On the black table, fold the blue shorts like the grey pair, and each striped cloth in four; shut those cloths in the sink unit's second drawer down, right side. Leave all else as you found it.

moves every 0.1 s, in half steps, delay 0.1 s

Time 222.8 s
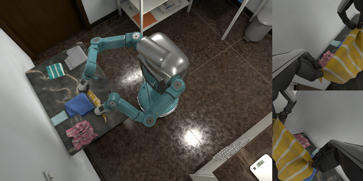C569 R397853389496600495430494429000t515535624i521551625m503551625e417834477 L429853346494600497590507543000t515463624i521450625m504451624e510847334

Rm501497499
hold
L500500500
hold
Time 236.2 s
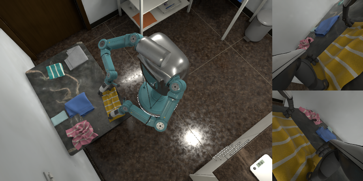C569 R423916409499600500416499445062t515506624i521583625m504582625e426866495 L447917358500600500595500532064t515490623i521411624m504412624e535874330

Lt501487500i500511501m500507501
R499504498 L499506498m500505500
R496504498 Lt500493500i500505500m500504500
R494504499 L496506498m500504500
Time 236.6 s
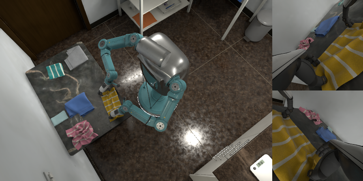C569 R423916409499600500416499445057t515511624i521582625m504582625e426866495 L447916358499600500595501532043t516479624i521422625m504419625e535874330

R493506498t500501501 L496506498t500498500
R493506498t500502501 L496506498m500503500
R494506499 L495506496t500501500i500501500
R493506501t500502500i500499500 L495506496
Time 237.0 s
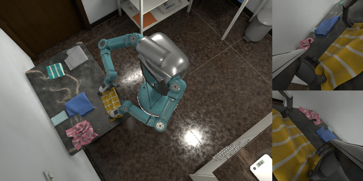C569 R422916409499600500417500445059t515509624i521582625m504582625e426866495 L446916358499600500595501532037t516476624i521426625m504422625e534874330

R493506501t500506500i500497500m500498500 L495506496
R493506501t500510499i500494499m500497499 L495506496t500501500
R492506499t501511499i500494499m500496499 L495506496
Ri500495500 L495506496
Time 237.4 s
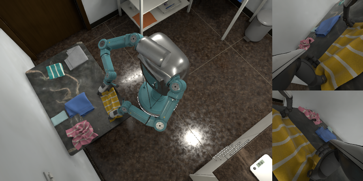C569 R421916409500600500416500445054t515511625i521580625m504581625e426865495 L445916357499600500595501532037t515477624i521427625m504424624e534874330

R494506499t500497501i500505501m500503501 L495506496i500498501
R494506499t500493501 L495506496
R492506499t499492500 L495506496
R494508499m500501500 L495506496i500498500
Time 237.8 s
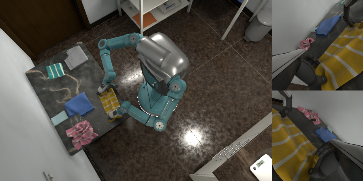C569 R419916408499600500416499445051t516515625i521580626m504581625e426865495 L444916356499600500595501532038t515478624i521427625m504424624e533874331

R496508501t499495500 L495506496
R496506501 L493506498
R493506501
L496506498
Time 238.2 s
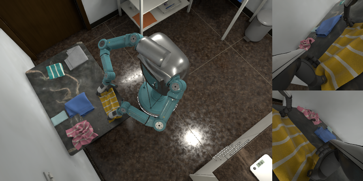C569 R418916408500600500416500445057t516510624i521582626m504582625e426865494 L443916356499600500595501532038t515478624i521426625m504424625e533873331

hold
Rt498501500
L500506500
Rt498502500
Rt498503500
R500504503 L500502500t500500501m500499501
R498484504t498504500 L499482498500500497500t500504501i500495501m500496501
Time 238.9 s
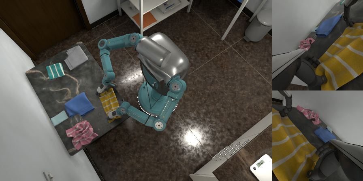C569 R418916408500600500416500445059t515509624i521582626m504582625e426865494 L443916355499600500595501532038t515478624i521426625m504424625e532873331

R496462505498498501500 L497458500t500512501i500490501m500491501
R495454504498496501500t500502500 L496454501500506500500t500516500i500487500m500488500
R495464506498496501500t501500500 L497466502500510500500t500514500i500489500
R490472510498494501500 L495476504500516500500i500494499
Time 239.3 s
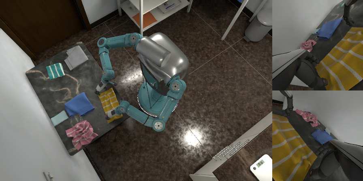C569 R417909409499600499417499444055t514512624i521582626m504582625e425863496 L442909355500600500596500529061t515490625i521415626m504414626e531871330

R488476514500494503500 L495480509500522500500
R485478519500494503500 L494482512500524500500
R480480523498492501500 L494486515502526499500
R477482528497490502500 L495488519502528499500
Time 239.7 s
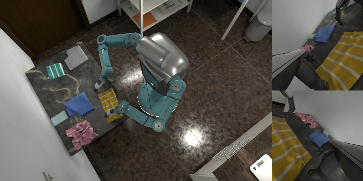C569 R414904413497600499420497440056t515512624i521582626m504582625e424859500 L441905357501600500599499514070t515496625i521411625m504411625e530868328

R475484530498490504500 L493490523500530500500
R474486528497490502500 L493494523500532500500
R472484527497488502500 L496496524500534500500
R472486527497486502500 L495496526500534500500
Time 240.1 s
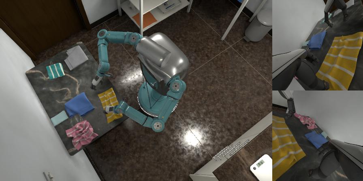C569 R409900419496600496425494434056t515512624i521582626m504582625e425854509 L440903362501600500600499491070t515496625i521411625m504411625e528866328

R472486527495486504500 L495496529501536502500e487486500
R471486528495484504500 L495496529502536499500
R471488528495484504500 L495496529502536499500
R471490525495484504500 L496498531500538500500
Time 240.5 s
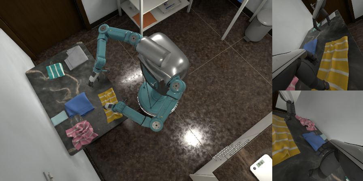C569 R402897424493600493434490426056t515512624i521582626m504582625e428849518 L439902368501600500593499464070t515496625i521411625m504411625e526863328

R473492524498486504500 L495500529500536500500
R474494522498486504500 L495500526500534500500
R476496521497486502500 L495500526500534500500
R478500520496486501500 L496500524500534500500
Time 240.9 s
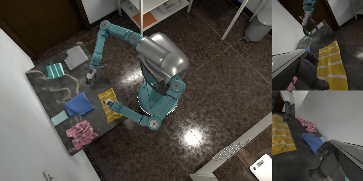C569 R397895429492599490443487419056t515512624i521582626m504582625e431845525 L438902375501600500581499441070t515496625i521411625m504411625e522862330

R479500519497488502500 L496502521502532499500
R482502516498488501500 L496504518502528499500
R484500515498490501500 L495504516500526500500
R484500512498492501500 L495504514500524500500
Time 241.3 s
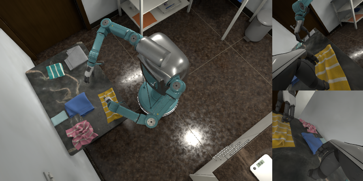C569 R392895433492599487451484414056t515512624i521582626m504582625e432843528 L437902379501600500565499424070t515496625i521411625m504411625e517862334

R486500511498492501500 L495506514500524500500
R486500511500492500500 L497506512500522500500
R489500511500492500500 L497506512500520500500
R490500510498492501500 L496504511500518500500
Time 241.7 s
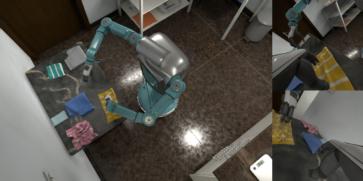C569 R389895436492599485456483412056t515512624i521582626m504582625e433842529 L436903382501600500551500414070t515496625i521411625m504411625e513861338

R491500507498494501500 L497504510501516502500
R492500503498496501500 L498502507501510502500
R498500501 L498502501500504500500
L500500500
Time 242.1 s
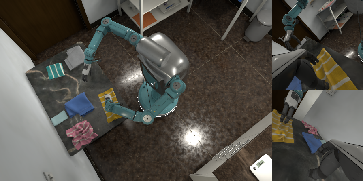C569 R388895437492598484460482410056t515512624i521582626m504582625e433842530 L436904384500600501542500409070t515496625i521411625m504411625e511861340

hold
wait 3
R502502499
hold
hold
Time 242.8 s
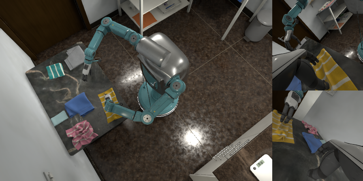C569 R388895437492598484460482410056t515512624i521582626m504582625e434842530 L436904384500600500542500409070t515496625i521411625m504411625e510861340

hold
L496512498
L493524498
L493534501
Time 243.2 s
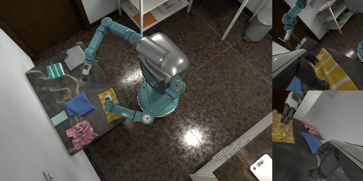C569 R388895437492598484460482410056t515512624i521582626m504582625e434842530 L435906384500600500542500409070t515496625i521411625m504411625e510861341

L496538501
L497536500
L499528498498500501500
L500516500
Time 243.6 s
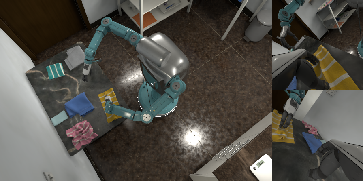C569 R388896437492598484460482410056t515512624i521582626m504582625e434842530 L434913383500600500542500409070t515496625i521411625m504411625e510864343

hold
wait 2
L500502500
L500506500
L500510500
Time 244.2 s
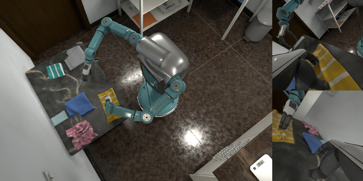C569 R388895437492598484460482410056t515512624i521582626m504582625e434842530 L434915384500600500542500409070t515496625i521411625m504411625e510865344

L500510500
L500510500
L500510500
L500512500
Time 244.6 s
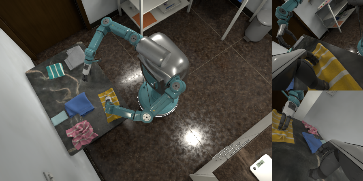C569 R388895437492598484460482410056t515512624i521582626m504582625e434842530 L434916384500600500542500409070t515496625i521411625m504411625e510866344

Lm500499501
Lm500498501
Lt500498500
Li500499501
Lm499497501
Lt499498499
Li500499500
Lm500497501
Lt500499500
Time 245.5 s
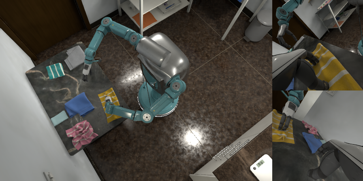C569 R388895437492598484460482410056t515512624i521582626m504582625e434842530 L434916384499600501542501409069t515495624i521411626m504411625e510866344

Lt500492500i500502499m500504500
Lm500505500
Lt500493501i500504500
Lt501494500i500506500m500505500
Li500506500m500505500
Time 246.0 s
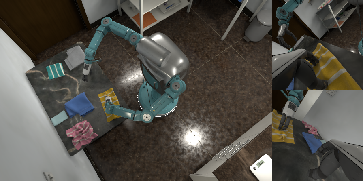C569 R388895437492598484460482410056t515512624i521582626m504582625e434842530 L434916384499600501542501409062t514490624i521413625m504414625e510866344

Lt501496500m500505500
Lt500495500i500505500m500504500
Li500506501m500504501
Lm500504500
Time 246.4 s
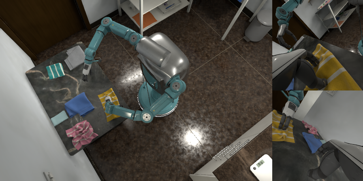C569 R388895437492598484460482410056t515512624i521582626m504582625e434842530 L434916384499600500542501409055t515487624i521417625m504418625e510866344

Lt500496500i500505500m500504500
Lt500496500m500505500
Li500505499
Lt501496500i500505500m500504500
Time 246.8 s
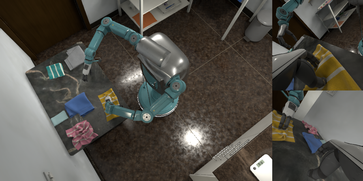C569 R388895437492598484460482410056t515512624i521582626m504582625e434842530 L434916384499600501542501409047t515484624i521421625m504423625e510866344

Li500505500m500504500
Lt501496500m500504500
Lt500496500i500504500m500504500
Li500504500m500504500
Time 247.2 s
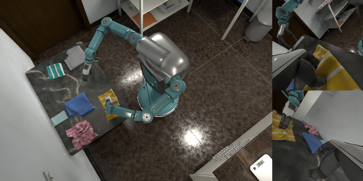C569 R388895437492598484460482410056t515512624i521582626m504582625e434842530 L434916384499600500542501409040t515481624i521424625m504427625e510866344

Lt500496500i500504500m500504500
Li500504500m500504500
Lt501496500i500504500m500504500
Lt501496500i500504500m500504500
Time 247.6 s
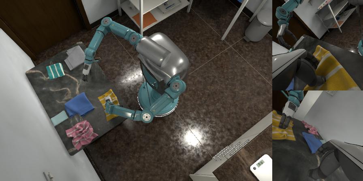C569 R388895437492598484460482410056t515512624i521582626m504582625e434842530 L434916384499600500542501409034t514479624i521428625m504432625e510866344

Lt501496500i500504500m500504500
Lt500496500i500504500m500504500
L502510496t500496500i500504500m500504500
Lt500496500m500504500
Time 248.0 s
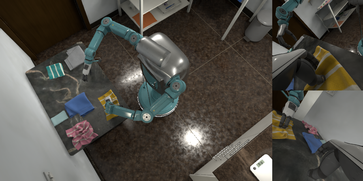C569 R388895437492598484460482410056t515512624i521582626m504582625e434842530 L434916384499600500542500409027t515476624i521432625m504436625e510866344

Lt500495500i500503500m500504500
L502510499i500503500m500504500
L502512499t501495500i500503500m500504500
Lt501495500i501503500m500504500
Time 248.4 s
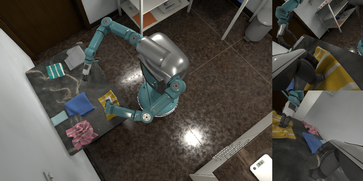C569 R388895437492598484460482410056t515512624i521582626m504582625e434842530 L434916384500600500542500409019t514472624i521436625m504441625e510866344

Lt501495500i501503500m500504500
Lt501494500i500503501m500504501
L502510499t501494500i500503501m500504501
Lt501499500i500504500m500505500
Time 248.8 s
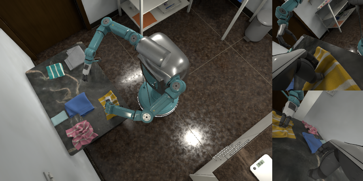C569 R388895437492598484460482410056t515512624i521582626m504582625e434842530 L434916384500600500542500409012t515469625i521439625m504445625e510866344

Li500506500m500506500
Li500506500m500506500
Li500505500
Li500506499m500501499
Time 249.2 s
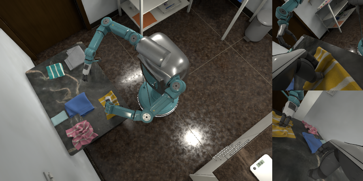C569 R388895437492598484460482410056t515512624i521582626m504582625e434842530 L434916384499600500542500409006t515469625i521445626m504450626e510866344

Li500506499
hold
L502512496t500497500
Lt500493499m500502500
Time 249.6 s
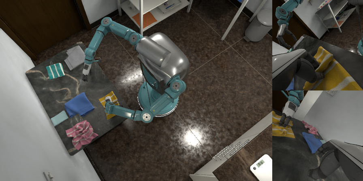C569 R388895437492598484460482410056t515512624i521582626m504582625e434842530 L434916384499600500542500409004t515469625i521449626m504451625e510866344

Lt501489497i499505498m500504499
Lt501487496i499507497m500505498
L503510498
hold
hold
L502512499
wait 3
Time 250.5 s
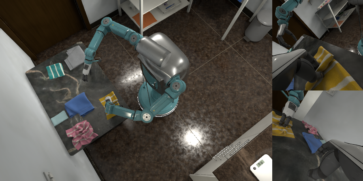C569 R388895437492598484460482410056t515512624i521582626m504582625e434842530 L434916384500600500542500409001t515467624i521450625m504452625e510866344

hold
L502510499
hold
hold
hold
hold
L503512498
hold
hold
hold
hold
hold
L502510499
hold
L502512499
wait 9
L500492500
L502482499
L500468500502498499500
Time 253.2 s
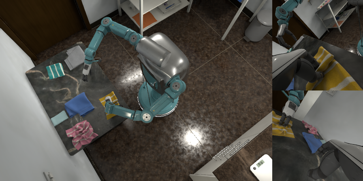C569 R388896437492598484460482410056t515512624i521582626m504582625e434842530 L434915384500600500542500409000t515467624i521450625m504452625e510866344

L498460501
L495454504500498500500
L494450505500498500500
L493448508500494500500
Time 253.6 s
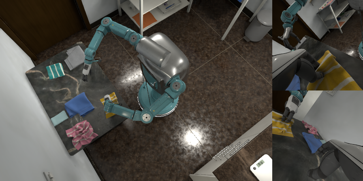C569 R388895437492598484460482410056t515512624i521582626m504582625e434842530 L434906384500600500543500410000t515467624i521451625m504452625e509863343

L491448512500492500500
L486452518500490500500
L483454524500490500500
L482460526500492500500
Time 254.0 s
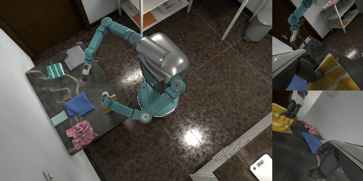C569 R388895437492598484460482410056t515512624i521582626m504582625e434842530 L431895387500600500549500413000t515467624i521451625m504452625e507858343

L481466525500492500500
L483472524500494500500
L485478519500494500500
L491488512
